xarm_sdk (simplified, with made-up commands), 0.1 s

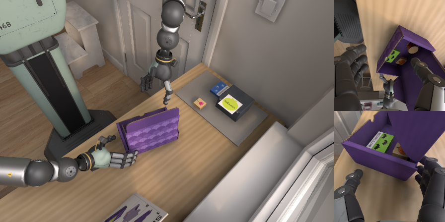R 491 43 810, 2 86 -52, 99 7 14, 112, tips 0 -66 145, 23 64 146, 0 64 146, -23 64 147. L 438 264 917, 10 -31 -95, 99 6 8, 92, tips 0 55 145, 23 -54 147, 0 -54 147, -23 -54 147. Base. Camera 848 -104 1608, -38 41 -83, 68 73 5
right.set_servo_cartesian([491.3, 42.7, 810.3, 165.2, -57.6, 106.4])
right.set_gripper_position(758)
right.move_thumb(0.0, -66.1, 145.0)
right.move_index(23.0, 64.1, 146.3)
right.move_middle(0.0, 64.1, 146.5)
right.move_ring(-23.0, 64.2, 146.6)
left.set_servo_cartesian([438.1, 264.1, 916.6, 175.0, 18.0, 91.7])
left.set_gripper_position(618)
left.move_thumb(0.0, 55.2, 145.4)
left.move_index(23.0, -54.1, 147.1)
left.move_middle(0.0, -54.1, 146.9)
left.move_ring(-23.0, -53.7, 147.0)
base.move(0.0, 0.0, 0.0)

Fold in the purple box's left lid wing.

right.set_servo_cartesian([489.9, 42.4, 810.5, 164.7, -57.9, 105.8])
right.set_gripper_position(778)
right.move_thumb(0.0, -68.1, 145.0)
right.move_index(23.0, 67.1, 146.3)
right.move_middle(0.0, 67.1, 146.5)
right.move_ring(-23.0, 67.2, 146.6)
left.set_servo_cartesian([438.3, 264.4, 916.4, 175.0, 18.0, 91.7])
left.set_gripper_position(622)
left.move_thumb(0.0, 55.2, 145.3)
left.move_index(23.0, -54.4, 147.1)
left.move_middle(0.0, -54.4, 146.9)
left.move_ring(-23.0, -54.0, 146.9)
